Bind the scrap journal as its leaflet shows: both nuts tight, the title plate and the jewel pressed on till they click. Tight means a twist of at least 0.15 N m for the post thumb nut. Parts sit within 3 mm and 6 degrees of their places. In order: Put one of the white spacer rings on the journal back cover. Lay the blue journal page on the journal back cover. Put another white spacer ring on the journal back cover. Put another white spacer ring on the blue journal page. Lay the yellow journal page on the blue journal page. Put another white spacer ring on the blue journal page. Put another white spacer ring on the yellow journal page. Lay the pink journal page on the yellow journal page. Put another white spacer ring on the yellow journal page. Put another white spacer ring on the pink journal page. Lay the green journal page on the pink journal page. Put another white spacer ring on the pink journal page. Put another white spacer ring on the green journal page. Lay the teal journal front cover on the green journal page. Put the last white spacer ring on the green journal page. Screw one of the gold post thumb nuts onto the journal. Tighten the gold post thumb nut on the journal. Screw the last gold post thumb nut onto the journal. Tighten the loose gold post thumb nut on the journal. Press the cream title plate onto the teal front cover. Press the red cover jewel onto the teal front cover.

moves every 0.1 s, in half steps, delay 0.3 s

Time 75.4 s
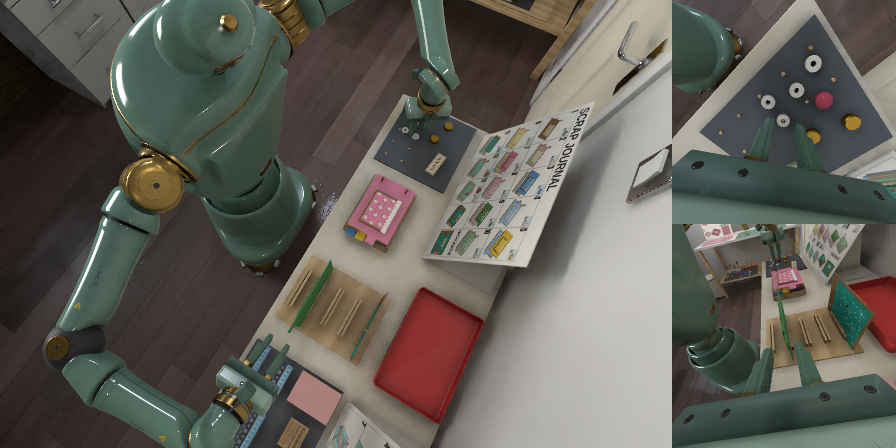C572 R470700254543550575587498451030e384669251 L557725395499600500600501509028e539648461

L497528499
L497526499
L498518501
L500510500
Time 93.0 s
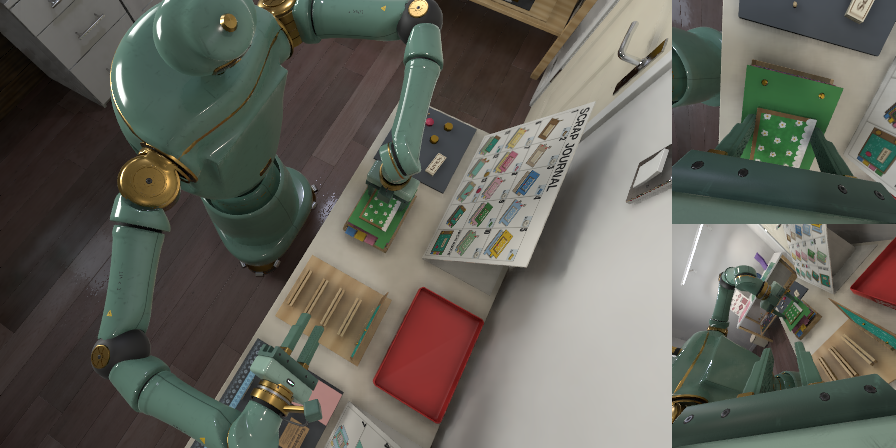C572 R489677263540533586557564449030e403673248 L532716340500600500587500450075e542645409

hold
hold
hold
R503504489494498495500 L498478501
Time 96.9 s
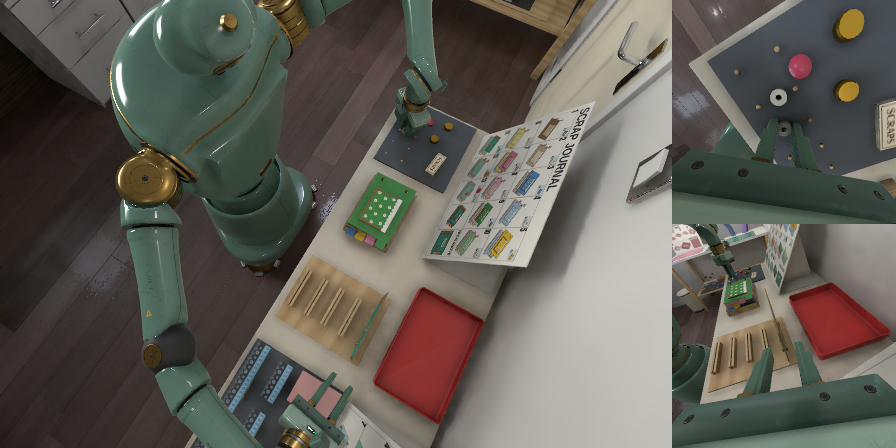C572 R503700235552550569580501439030e424674249 L550730400500600500535500406019e537652467

L464466421500464500500
L464470419500462500500
L462470420500462500500
L464472419498462501500
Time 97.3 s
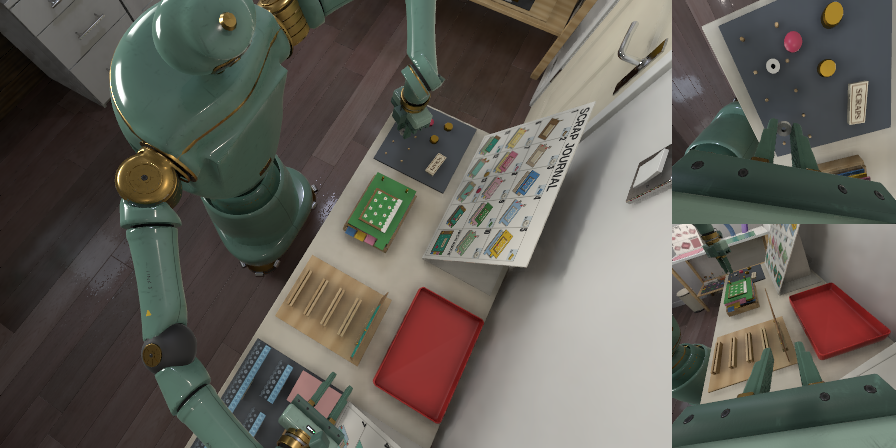C572 R503700235552550569580501439030e424674249 L545719389500600500551500414019e539646461

L464476419498462501500
L465482423498464501500
L470490432497470499500
L477498447499476498500
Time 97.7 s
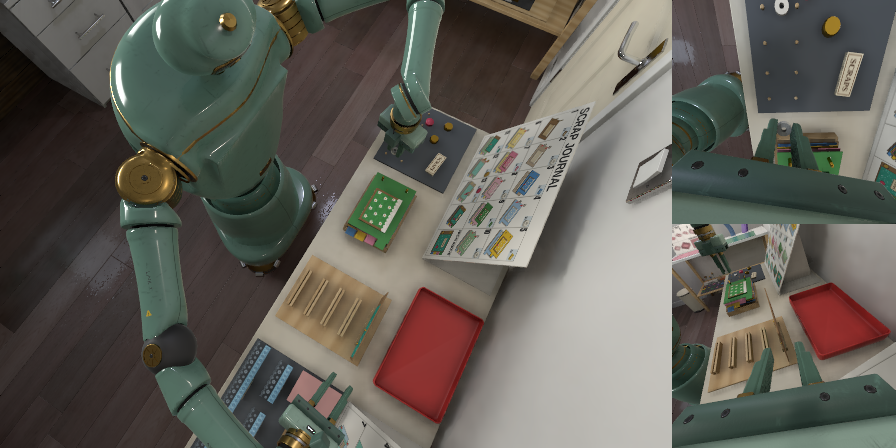C572 R503700235552550569580501439030e424674249 L537712371500600501574501433019e543642443

L487502471500486500500
hold
hold
hold
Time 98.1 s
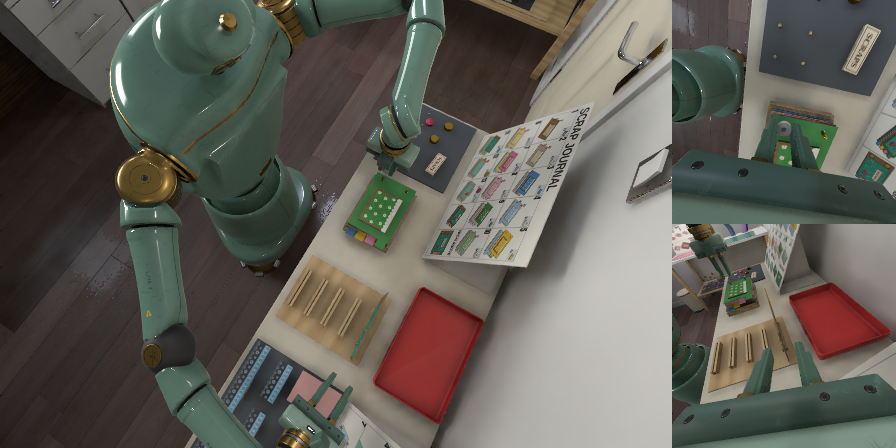C572 R503700235552550569580501439030e424674249 L532711357500600501586500450019e544642427

L494506494
L492514488
L496514493
L498512501
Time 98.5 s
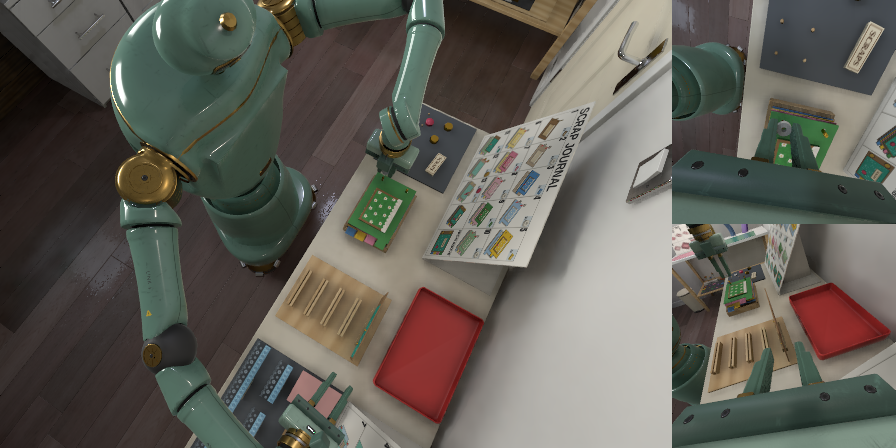C572 R503700235552550569580501439030e424674249 L531711357500600500587500450019e544642426

L499514503
L498516501
L500518500
L498518501498500501514
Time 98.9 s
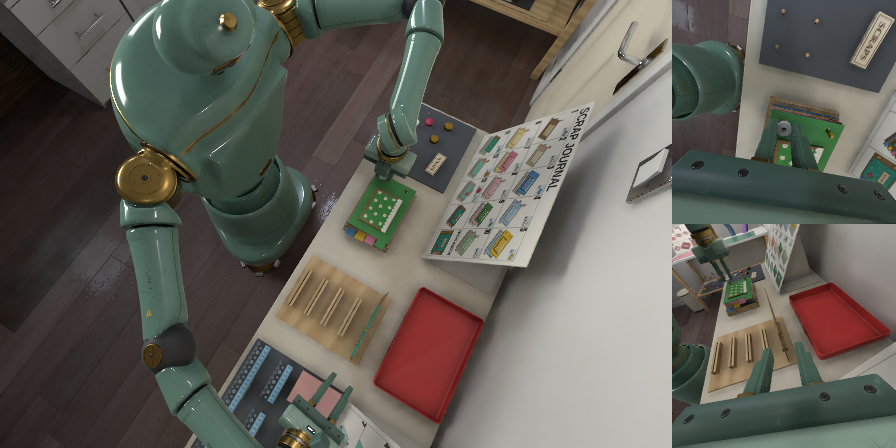C572 R503700235552550569580501439030e424674249 L531715356500600501587500450019e545644424

L498512501498498501505
hold
hold
hold
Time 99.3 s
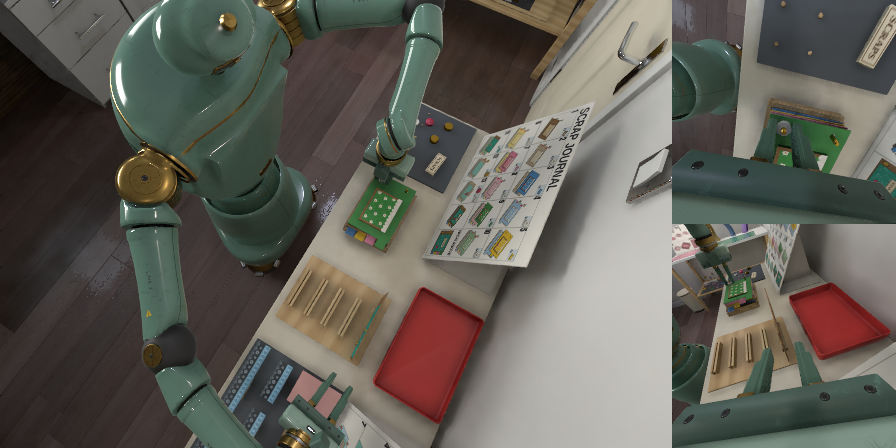C572 R503700235552550569580501439030e424674249 L530719356500600500587500450033e545647424

hold
R512512525500492500500 L509480514
R528528550500486500500 L519464534500504500500
R539542570500482500500 L534472562500514500500e495476564
R541548575500482500500 L546492586502526499505e493482590
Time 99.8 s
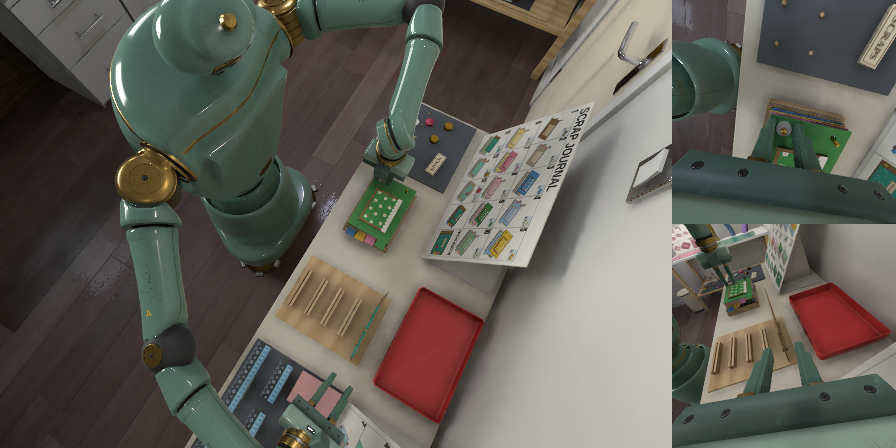C572 R503700235552550570580501440030e424674249 L531718356500600500587500451024e545647424

R531534559500488500500 L551508595500540500500
R519520534500496500469 L552516597500550500500
R507508515 L552518597502556499500
L551520595502556499500
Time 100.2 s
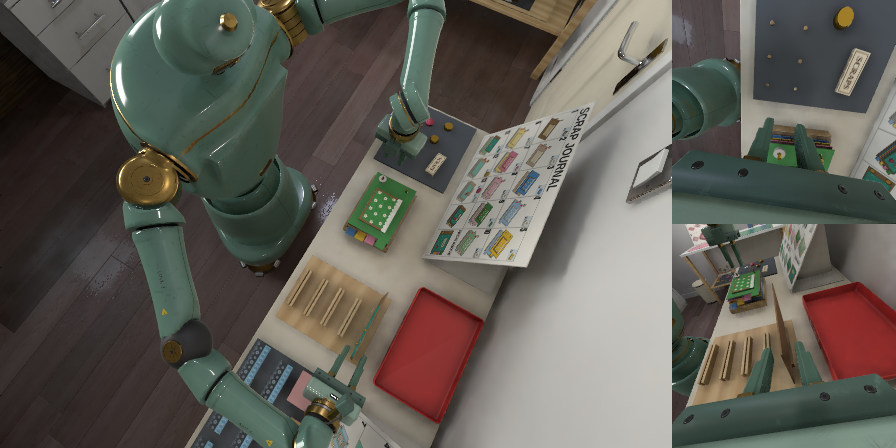C572 R511710250542550576587501451030e429679252 L539714371500600500579500439029e544643438

L552524597502556499500
L549526594502554499503
L539528578502544499500
L531528559502534499500e482526537
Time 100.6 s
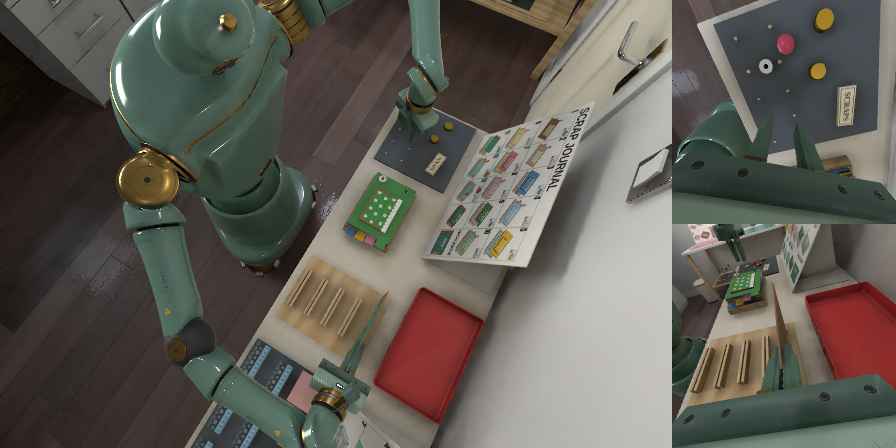C572 R513712253542549576587501451002e430682252 L550719392500600500547500412029e540645459

L519518534502518499496
hold
hold
hold
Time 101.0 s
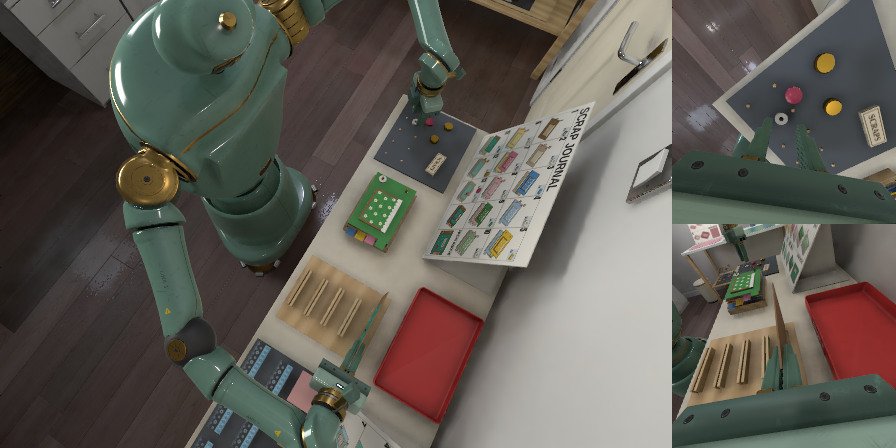C572 R513712253542549576587501451002e430681253 L558725407500600500518500402032e534650472

hold
hold
R500486500 L496514499
R500472500 L493526498
R499466503 L496526499
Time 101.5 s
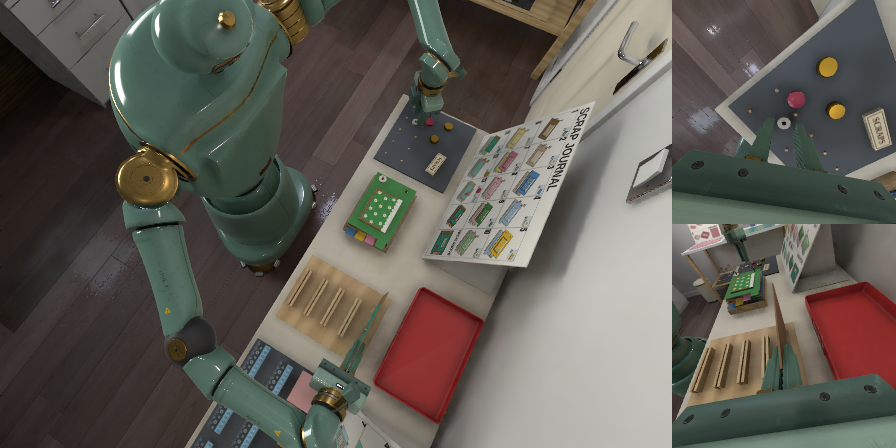C572 R513712253542549576587501451002e430681253 L559725408500600501518501402028e534651472

R498468501 L498520501
R498480501 L498510501
R498492501
hold
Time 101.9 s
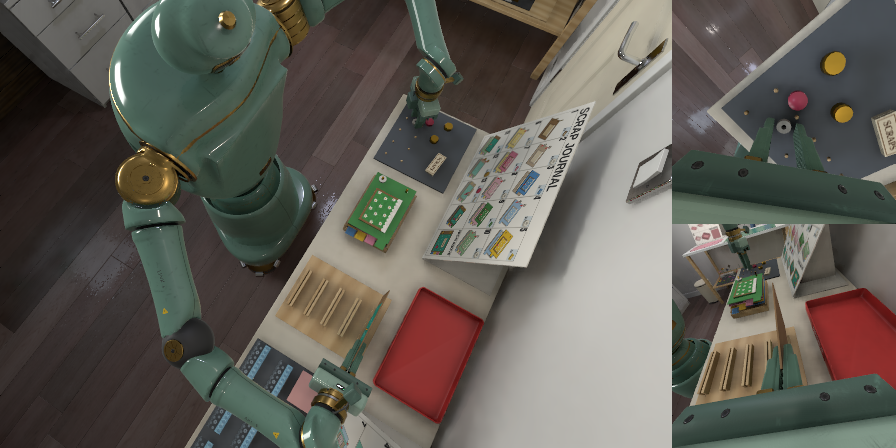C572 R513706253542550576587501451002e430679252 L558730407500600501518501402028e535652472

L500498500499502498484
hold
L498500501
hold
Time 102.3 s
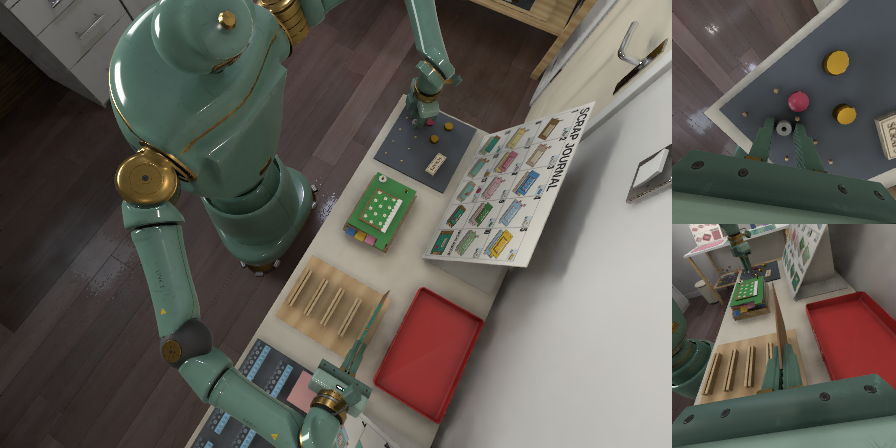C572 R513705253542550576587501451002e430678252 L558731407500600501518501402028e535653471

hold
L498500501498500501492
hold
hold
R500478500 L500482500
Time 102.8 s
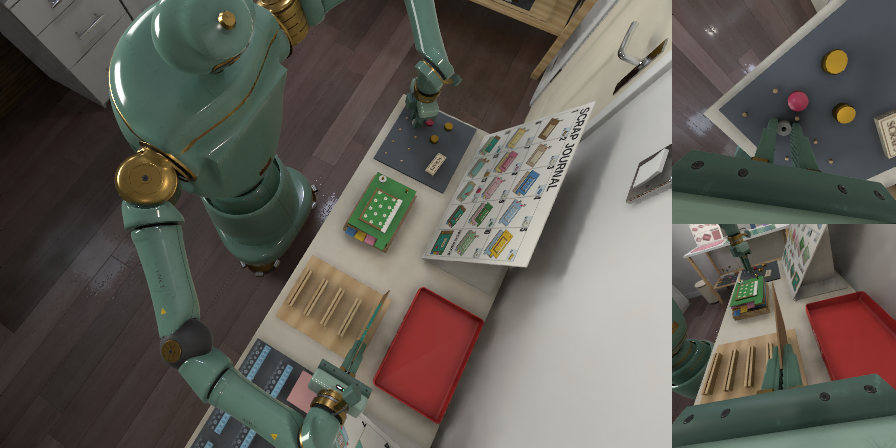C572 R513705253542550576587501451002e430678252 L558731407501600500517500401019e535653472

R499456504 L499464496500496500500
R495440516507504508500 L492452469501486502500
R493438530516508516500 L486448437503474501500
R491458537521510521500 L483456413502464499500
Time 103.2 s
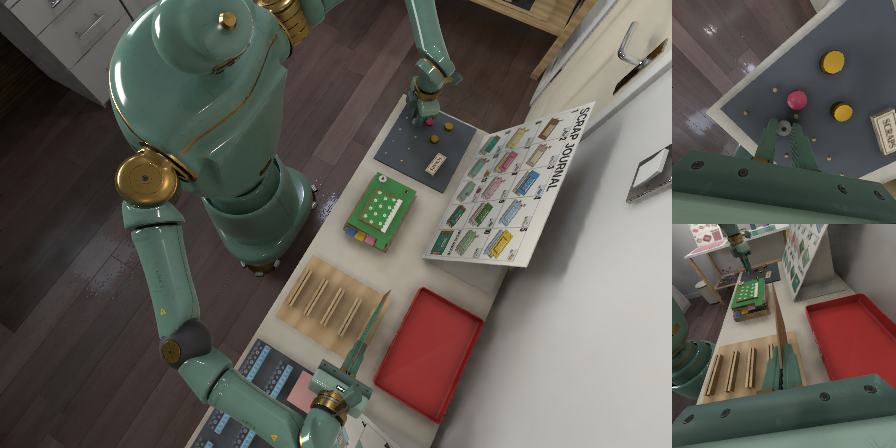C572 R513701253542550576587501451002e430678252 L558728407501600499517499401019e534653472

R491476543524512524500 L481468399500458500500
R489486545527512525500 L477474394498456501500
R489490545527512525500 L479474393497454499500e523482407
R491490545525512526500 L477474396499454498500
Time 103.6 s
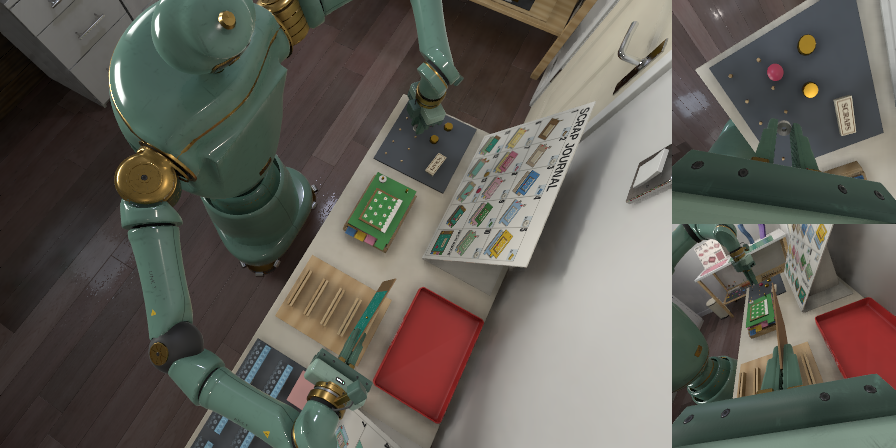C572 R512691260540546579583519447002e426675250 L555718392500600501539501408019e539648463

R491490545525512526500 L477474396500456500500
R489488545525512526500 L478480398498456501500
R489490545526512528500 L479486402497458499500
R491490543526512528500 L485494425497468499500
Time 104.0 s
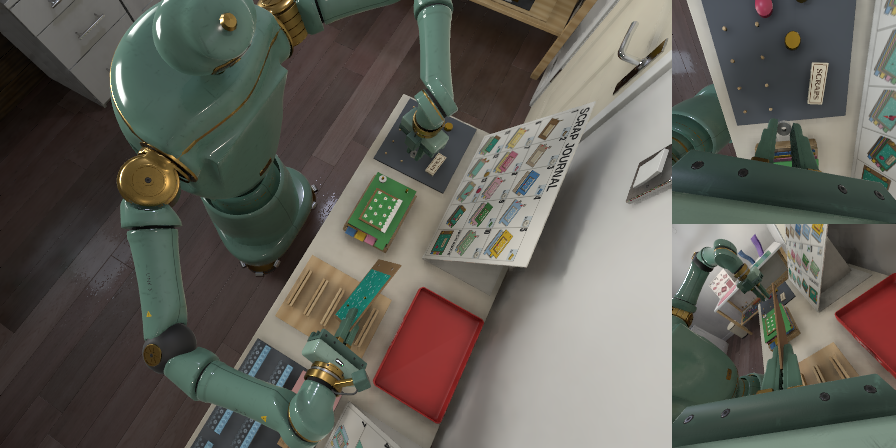C572 R510689270540539583571545445002e422679250 L551713369500600502568501427019e544644441

R492490540524512524500 L491500452497480499500
R494492527515506514500 L497502478
hold
L501500502500500500500
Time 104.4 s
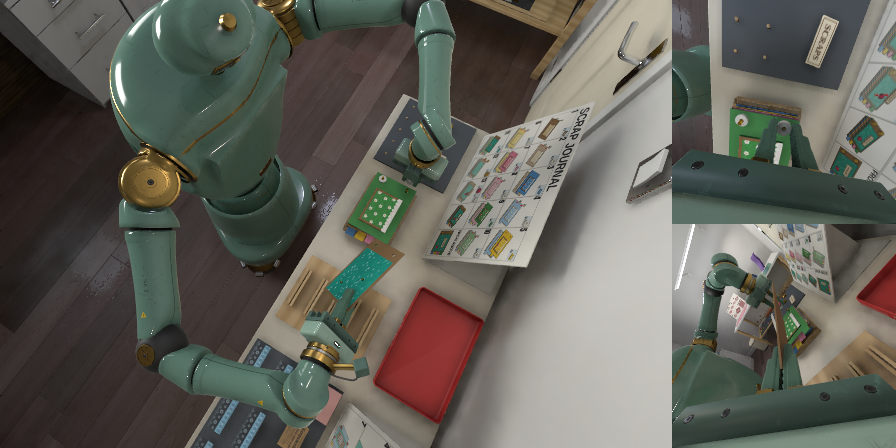C572 R508687279540532586554568450002e417682250 L547711350500600501586501449019e544644421

hold
L498500501
L497506497
L494512494
L494512495
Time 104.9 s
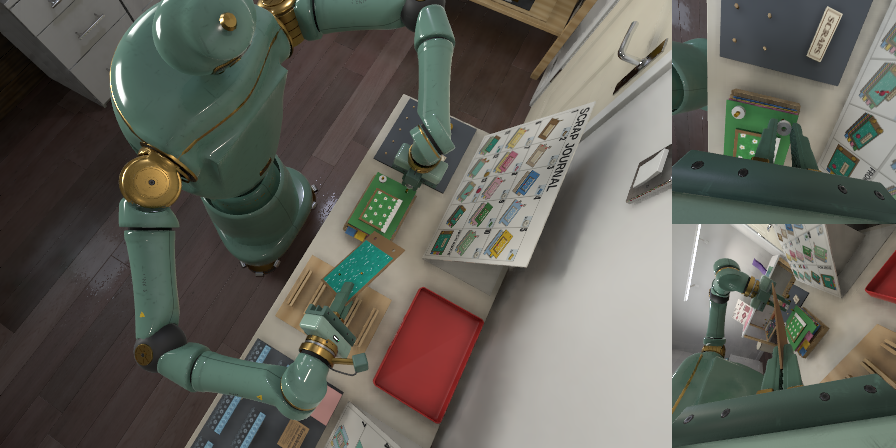C572 R507686281540530587550572452002e415683250 L547711348500600501587500451019e544645419

L497512499
L498514501
L501516502
L501518502
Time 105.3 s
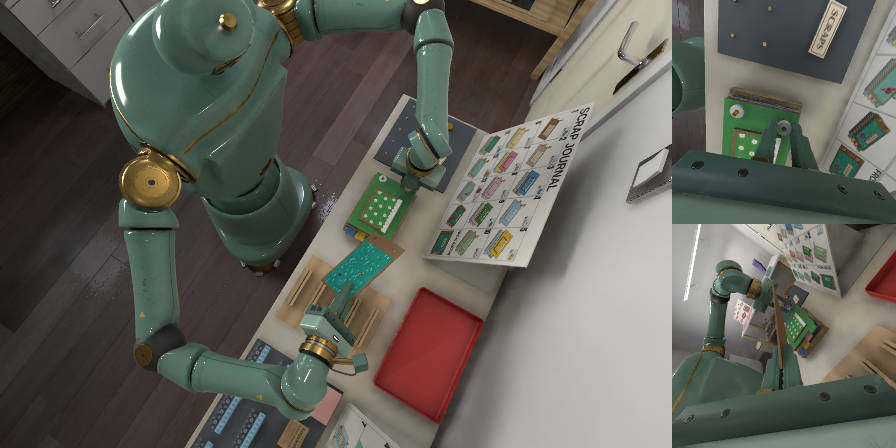C572 R507686281540530587550572452002e415683250 L546713347500600501587500451019e544646417

L500518500500500500515
L500514500500500500505
hold
hold
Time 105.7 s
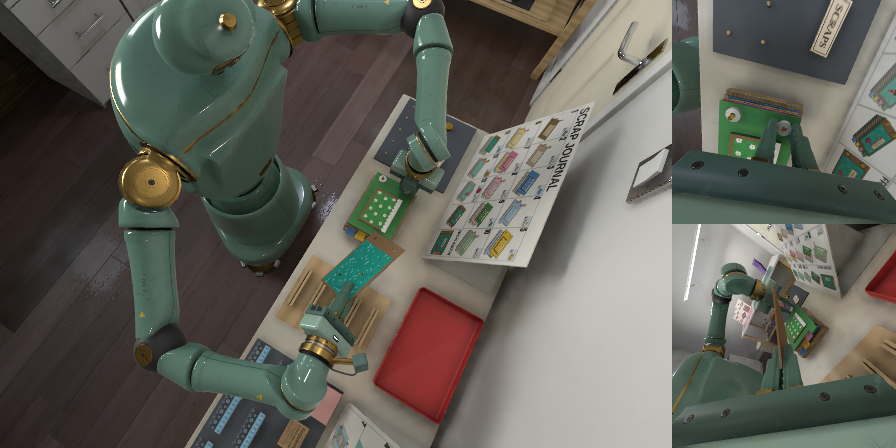C572 R507686281540530587550572452002e415683250 L546717347500600501587501450019e545648417

hold
hold
R498496513507506508500 L498474501
R496494528516510516500 L498448501499498498503
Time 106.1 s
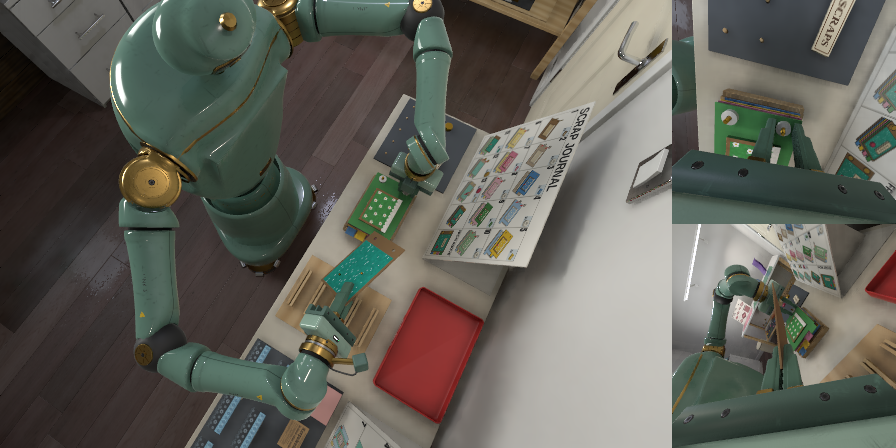C572 R507686282540530587550572452002e415683250 L546719347500600501587501450024e545649417

R493492538521510521500 L494420495497498499500
R492490540524512524500 L488404483495498497512
R493492538522510522500 L475406460489496493500
R493494530516508518500 L462418441484492490514
